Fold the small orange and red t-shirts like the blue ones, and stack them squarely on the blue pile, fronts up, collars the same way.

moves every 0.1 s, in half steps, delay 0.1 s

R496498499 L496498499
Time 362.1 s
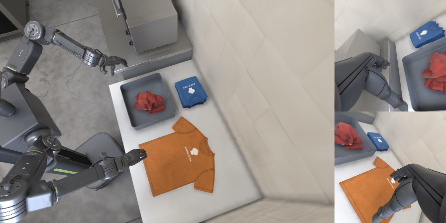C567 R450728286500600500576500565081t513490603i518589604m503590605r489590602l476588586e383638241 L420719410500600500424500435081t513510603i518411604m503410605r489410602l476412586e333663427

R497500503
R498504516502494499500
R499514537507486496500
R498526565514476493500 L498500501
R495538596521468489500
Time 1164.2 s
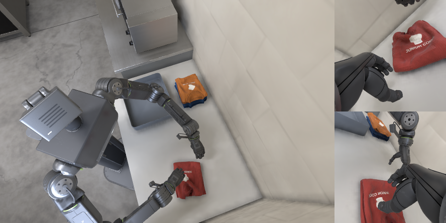C567 R499765270506599510557488582046t513510605i517569605m503568605r489569602l477571591e424726204 L530783303503600494459507591046t513490604i517431605m503432605r490431602l476430592e469735381

R512440579553490478500e501514515
R519416589567494471500e497520520
R532394588579502464500e496524524
R546374573589516458500e493530529
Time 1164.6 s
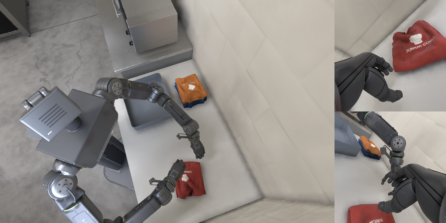C567 R502756281515592536550462577046t513510605i517569605m503568605r489569602l477571591e424727205 L530783303503600494459507591046t513490604i517431605m503432605r490431602l476430592e469735381

R563364544591534456500e490534533
R581368507590554462500e489538536
R595388464582576475500e486540540
R608428419570594490500e485542546
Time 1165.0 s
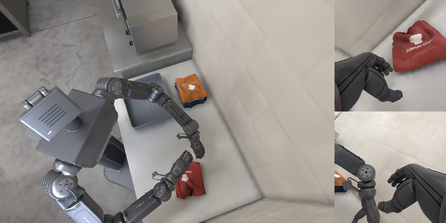C567 R513735290542561568547422541046t513510605i517569605m503568605r489569602l477571591e423731209 L530783303503600494459507591046t513490604i517431605m503432605r490431602l476430592e469735381

R612478377549608510500e486542550
R607538347521614530500e490540551
R585594338492606551500e494534550
R551634350470586571500e498530549
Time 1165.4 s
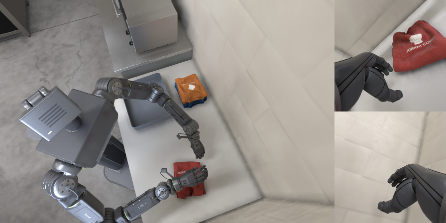C567 R533733267575550543561422486046t513510605i517569605m503568605r489569602l477571591e420738217 L530783303503600494459507591046t513490604i517431605m503432605r490431602l476430592e469735381

R514654376458560587500e501524546
R479660408458532595500e504522544
R452652443460506595500e505518538
R435630470466484588500e505514532
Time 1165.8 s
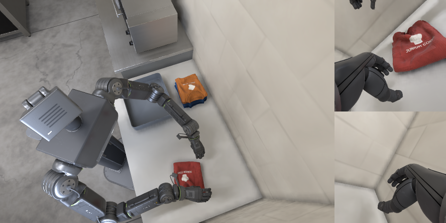C567 R534755250555582513583448480046t513510605i517569605m503568605r489569602l477571591e420741222 L530783303503600494459507591046t513490604i517431605m503432605r490431602l476430592e469735381

R432604492471468575500e506508526
R436578501477460562500e507504520
R447556506480460547500e508502516
R457538506486464534500e510502511
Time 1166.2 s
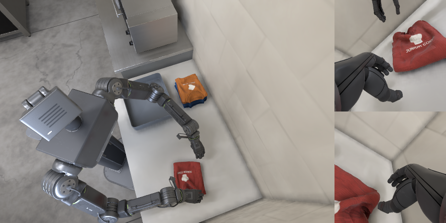C567 R523772248517598505599483499046t513510605i517569605m503568605r489569602l477571591e420743227 L530783303503600494459507591046t513490604i517431605m503432605r490431602l476430592e469735381

R470524505490472522500e509500506
R481514503495480513500e507500504
hold
hold
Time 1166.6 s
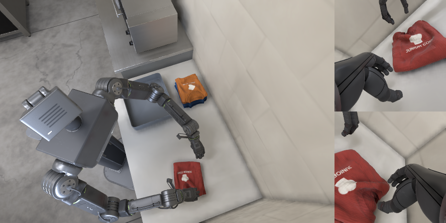C567 R518776249504600501599496515046t513510605i517569605m503568605r489569602l477571591e421743228 L530783303503600494459507591046t513490604i517431605m503432605r490431602l476430592e469735381

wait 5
R496498499
hold
hold
hold
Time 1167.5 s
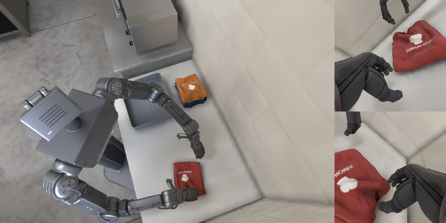C567 R518777249504600501599496516046t513510605i517569605m503568605r489569602l477571591e421743228 L530783303503600494459507591046t513490604i517431605m503432605r490431602l476430592e469735381

R499504498t500501500i500499500m500499500r500499500l500497500
R497512497t500507500i500493500m500493500r500493500l500492500
R497524495501500496500t500512500i500488500m500488500r500488500l500487500
R495532495t500512500i500488500m500488500r500488500l500487500
R495538495499500494500t500511500i500488500m500488500r500488500l500494500
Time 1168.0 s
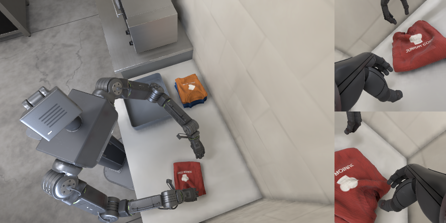C567 R518779248504600501599495516029t513518605i517560606m503560605r489560603l476560591e420744228 L530783303503600494459507591046t513490604i517431605m503432605r490431602l476430592e469735381

R493540494499500494500t500502499i500497499m500499499r500493500l501496500
R495542495500500492500t501509497i500494498m500498499r500495499l501496500
R495542497t500503500i500497500m500497500
R497542497501500494500m500496501r500499500l500498500
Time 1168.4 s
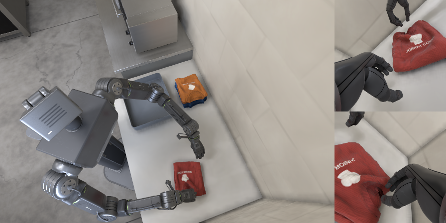C567 R517784247507600501598493516015t513526604i517553605m503554605r489551602l477554591e418745229 L530783303503600494459507591046t513490604i517431605m503432605r490431602l476430592e469735381

R496542499t499500502
R498542500t500506498i500496499m500498499
R498540500t500501500i501500500m500499500
R498536500
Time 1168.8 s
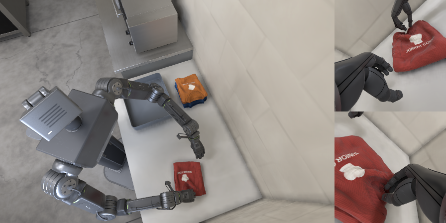C567 R517791247509600502598490516008t513529605i517549605m503550605r489551602l477552591e417746230 L530783303503600494459507591046t513490604i517431605m503432605r490431602l476430592e469735381

R498526500
R498516500i500501500
hold
hold
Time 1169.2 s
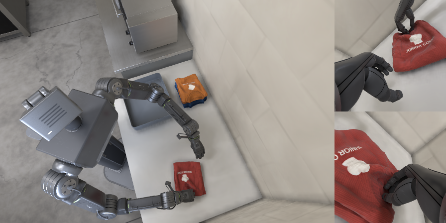C567 R517796247510600502598490516008t513529605i518550605m503550605r489550602l477552591e417746231 L530783303503600494459507591046t513490604i517431605m503432605r490431602l476430592e469735381

hold
Rt499499500
R498500500500500498500t499496500i500502500m500503500r500503500l500503500
R502500500501500494500t499489500i500508500m500509500r500508500l500508500
R506500501500500492500t500481499i500513500m500514500r500510500l500511501
R508500502500500492500t500475499i500516500m500516500r500514500l500513500
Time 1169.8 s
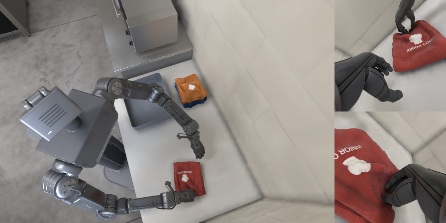C567 R517796247511599502598489516018t512525604i518555605m503555605r489556602l477557592e417746231 L530783303503600494459507591046t513490604i517431605m503432605r490431602l476430592e469735381

R508500502t500470498i500517500m500517500r500516500l500517499
R510500502501500496500t500472497i500514500m500514500r500515500l500515498
R510500502t501477496r500511500
R510502502501500496500i500505500
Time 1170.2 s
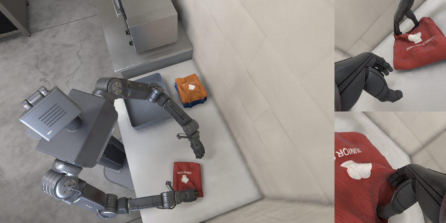C567 R519796247514599502598486516061t512499603i518572605m503573606r489572603l477575591e417746231 L530783303503600494459507591046t513490604i517431605m503432605r490431602l476430592e469735381

R508500502t501493499i500504500
R508500502t500501502i500501500m500499500r500499499l500499501
R506498501t500516504i500495500m500498500r500493500l500494501
R506500501500500498500t500527504i500490500m500495500
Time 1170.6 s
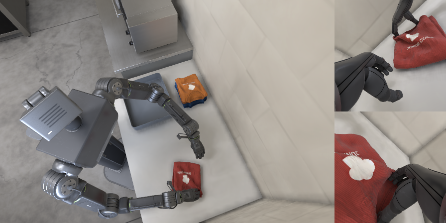C567 R521796248515599502598485516075t513488602i518576606m503576605r489576602l477578591e419746232 L530783303503600494459507591046t513490604i517431605m503432605r490431602l476430592e469735381

R508500500t501532501i500488499m500494499
R508502500t501523499r500497500l499499499
R508500500501500496500t501511498i500495499m500495499r500494500l499496499
R506498501t499491500i500505501m500499501r500499500l500498499
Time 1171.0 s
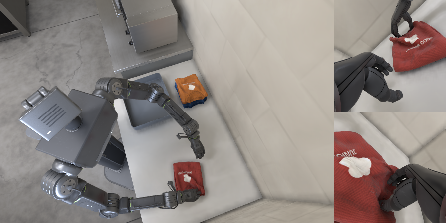C567 R522796248515599502598485516037t513517605i518564605m503570605r489570603l478569593e420745232 L530783303503600494459507591046t513490604i517431605m503432605r490431602l476430592e469735381

R504498501t499481500i500512501m500506501r500507500l500508498
R503498503t499477499i500513500m500509500r500510500l500512497
Rt500480498m500507500
R502500500t500486498i500504500l500503499
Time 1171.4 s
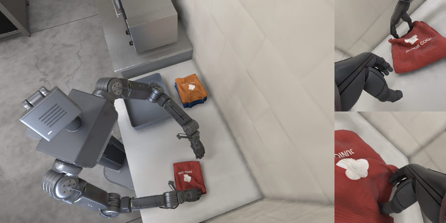C567 R523795248516599503597483516056t512505604i518573606m503574605r489574603l477576591e421745233 L530783303503600494459507591046t513490604i517431605m503432605r490431602l476430592e469735381

hold
hold
Rt500499500
Rt500501501
